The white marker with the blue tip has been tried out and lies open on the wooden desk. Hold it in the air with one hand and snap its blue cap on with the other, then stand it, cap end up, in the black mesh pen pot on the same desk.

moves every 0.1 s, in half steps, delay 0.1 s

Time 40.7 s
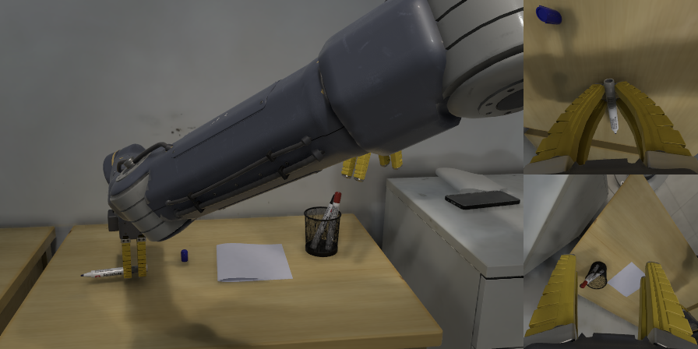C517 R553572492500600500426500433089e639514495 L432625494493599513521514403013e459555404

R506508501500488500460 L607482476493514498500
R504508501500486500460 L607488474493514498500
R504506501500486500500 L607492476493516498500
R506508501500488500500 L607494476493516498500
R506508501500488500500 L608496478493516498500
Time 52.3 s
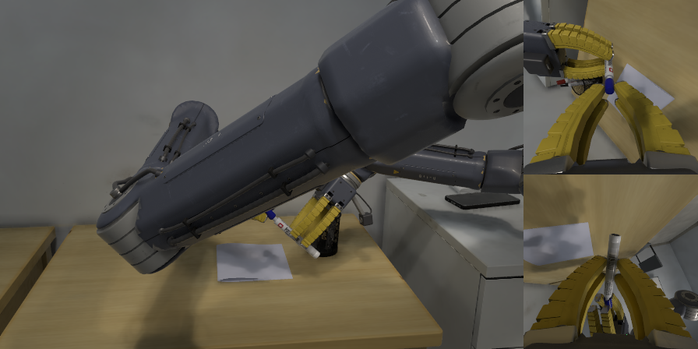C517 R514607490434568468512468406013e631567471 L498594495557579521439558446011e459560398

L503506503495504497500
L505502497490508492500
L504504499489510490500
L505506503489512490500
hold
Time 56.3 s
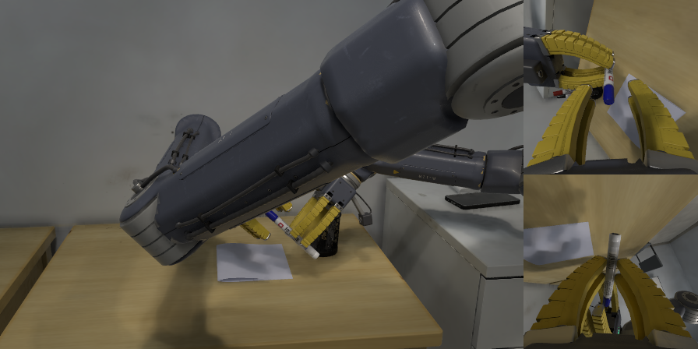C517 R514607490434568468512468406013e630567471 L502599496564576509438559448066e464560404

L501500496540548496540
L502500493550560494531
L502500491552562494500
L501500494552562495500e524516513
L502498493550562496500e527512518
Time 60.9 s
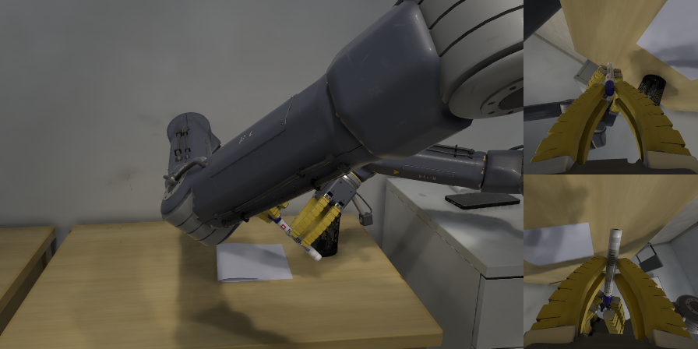C517 R514607490434568468512468406013e631567471 L504594494575565488466554577012e475559417

hold
hold
L496496501
L492492502
L492494502
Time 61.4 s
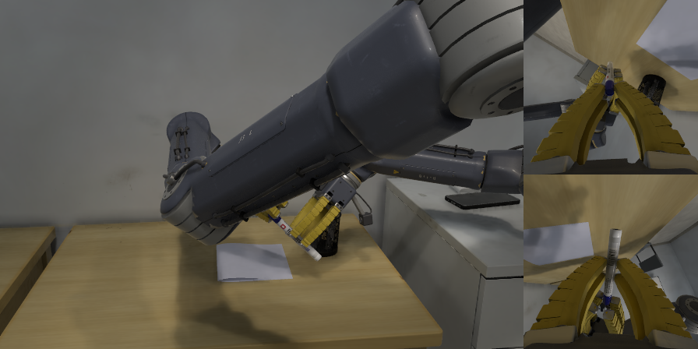C517 R514607490434568468512468406013e630566471 L504593494575565488466554577011e474559417

L494496501
hold
hold
R500500500500500500500
hold
hold
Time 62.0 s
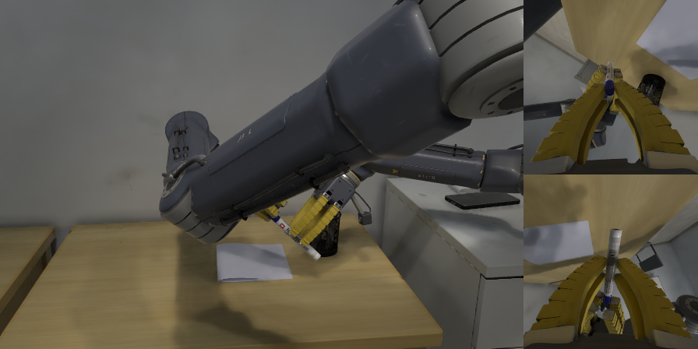C517 R513607490434568468512468406013e630566472 L503593495575565488466554577011e474559417

hold
R500500500
hold
hold
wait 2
R502500500500500500540 L502502500
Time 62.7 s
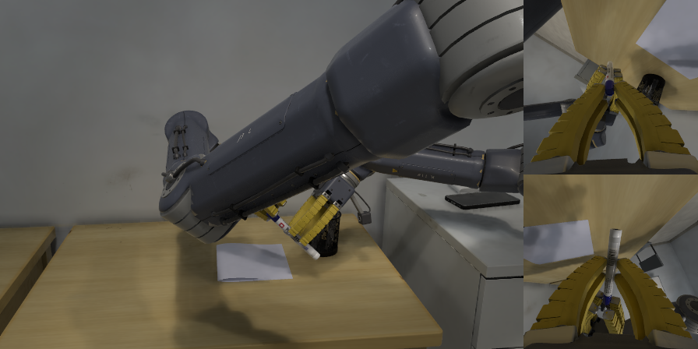C517 R513606490434568468512468406013e630566472 L503593495575565488466554577011e474558417

R502500500500500500540 L506506501
R500500500500500500540 L506506501
R500498500500500500540 L506502501500500502500
R514492505502498500540 L503488505504500507500
R531484509502498501540 L505472511506498515500
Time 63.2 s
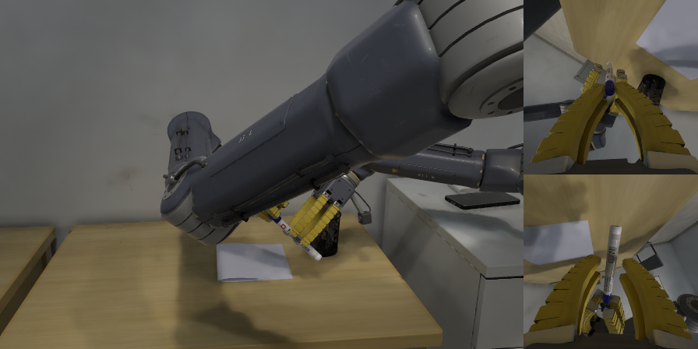C517 R514606490435569468512468406048e631566472 L505593495573567489465552578011e474559417

R550472510500500502540 L514458523506496523500
R562466510498500500540 L527452535508496531500
R570466510500500500540 L540450544510496535500
R572470507500500500540 L544454545510496535500
R573474503498500500536 L546458544510496533500e529474542
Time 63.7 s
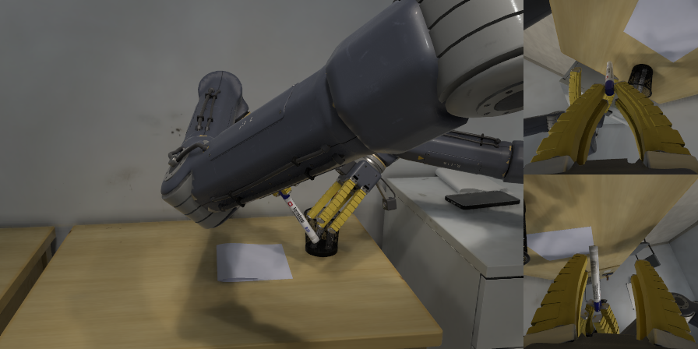C517 R531598492434568469512469406087e648564476 L512581504552585497450534580011e475553423

R574476500498498500500 L546462544510494533500e536474545
R576480498 L548464546510494535500
R576482498 L550466545509496535500
R578482498 L553472547509496535500
R575482496 L551478547510496533500
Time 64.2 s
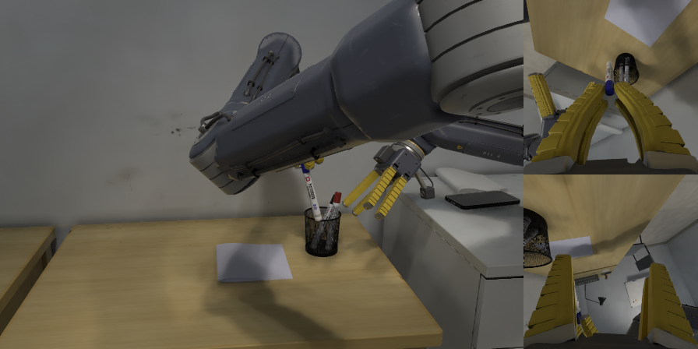C517 R551592492434568469512468406110e668562476 L525572516523597506439509579011e486544435

R561486496 L540488536509496527500
R543492498 L524498523507496519500
R522498497 L511506512504498509500
L505508505e515510503
L502508501500500500500
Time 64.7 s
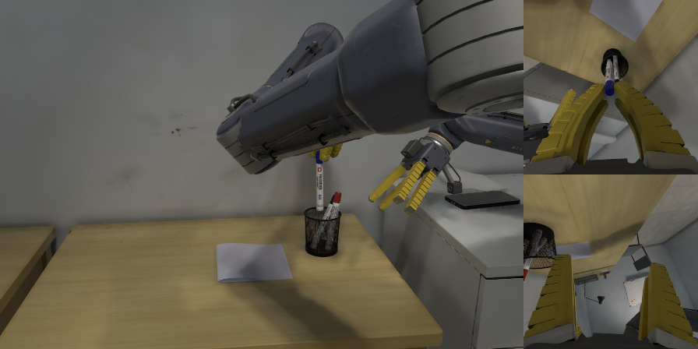C517 R561590491434568468512468406110e678560474 L532571522508599512437496578011e494541441

hold
hold
hold
L500518502
L500540502
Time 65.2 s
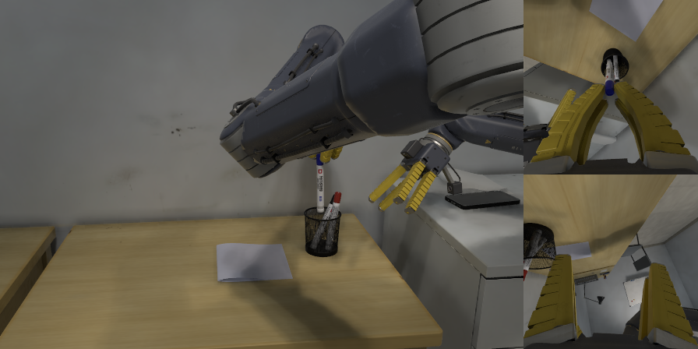C517 R561590491434568468513468406110e678560474 L532573522508599512437496578011e495543441

L503560503502500500500
L503570503
L503576503504500499500
L503576505
L503564503504500499500
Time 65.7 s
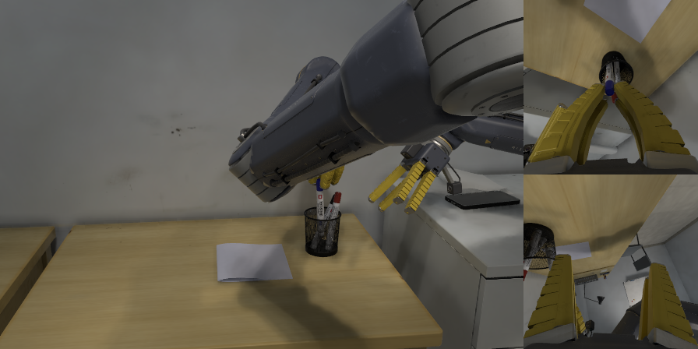C517 R561590491434568468513468406110e678560474 L532591523509599513437495578011e499553437

L503550503
L500532502
L500520502500500500540
L500510500500500500540
L500506498500500500540
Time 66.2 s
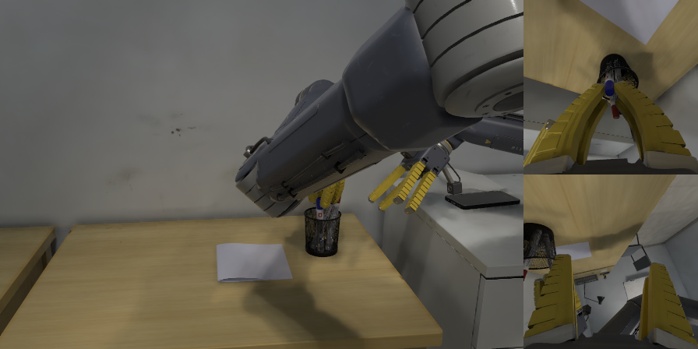C517 R561590491434568468513468406110e678560474 L533599524509599514437495578012e500556435

R500500502 L500504498500500500540
L500500500500500500537
hold
hold
L500500500
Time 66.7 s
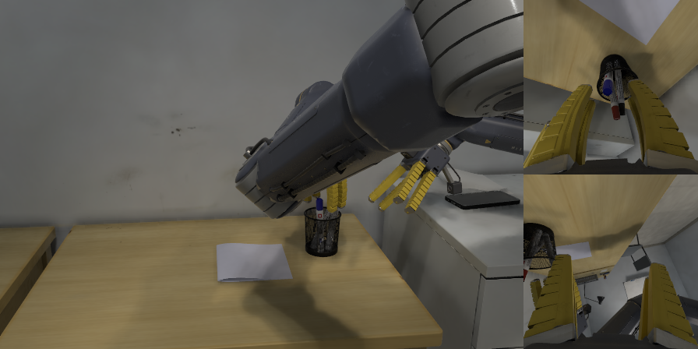C517 R561590491434568468513468406110e678560474 L533599524509599514437495578057e500557435

L500496500
L500476498
L497450497
L497426497e486474512
L497410497
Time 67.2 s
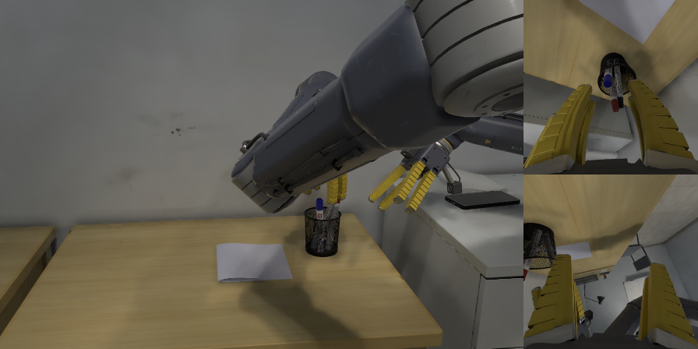C517 R561590491434568468513468406110e678560474 L532590523509598515437494577057e498553436

L497412495
L497426495
L497456497
L500484500
hold
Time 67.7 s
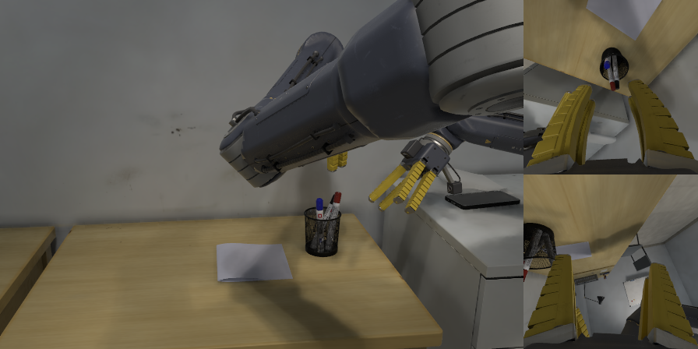C517 R561590491434568468513468406110e678560474 L532574522509599514437494577057e494545439

hold
hold
hold
hold
hold
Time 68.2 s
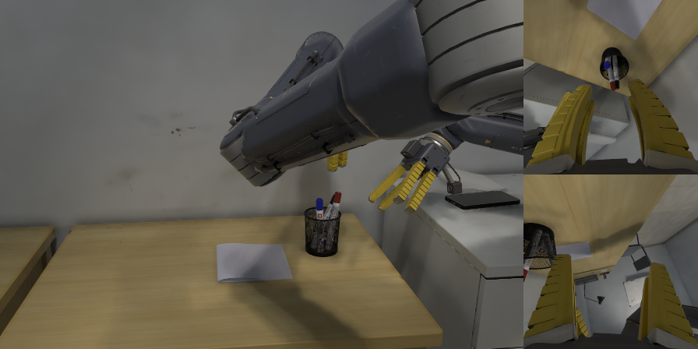C517 R561590491434568468513468406110e678560474 L532575522509599514437495578057e494545439

hold
hold
hold
hold
hold
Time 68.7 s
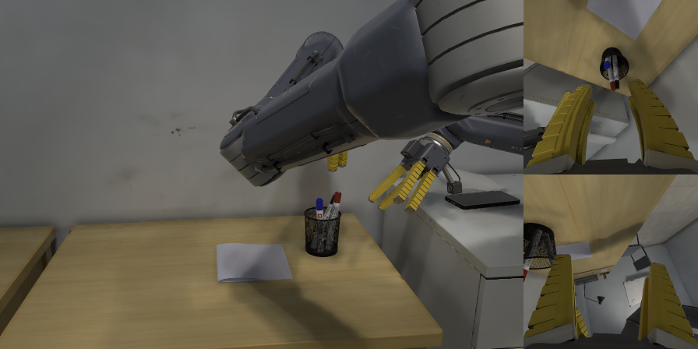C517 R561590491434568468513468406110e678560474 L532575523509599514437495578057e494545439

done
